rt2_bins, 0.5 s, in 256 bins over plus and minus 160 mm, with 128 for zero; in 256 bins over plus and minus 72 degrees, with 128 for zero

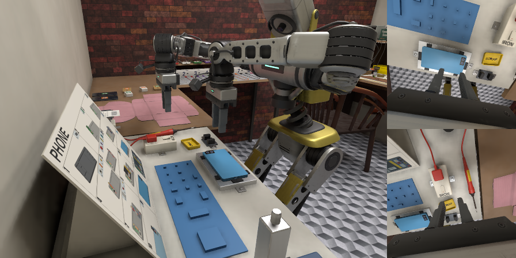R 488 -79 145, 0 0 -100, -11 -99 0, 30. L 394 124 133, 0 0 -100, -11 -99 0, 36. Base. Camera 743 719 409, -38 -84 -39, -91 41 0

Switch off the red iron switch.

1 128 128 128 128 128 128 185 128 128 128 128 128 128 171 128 128 128
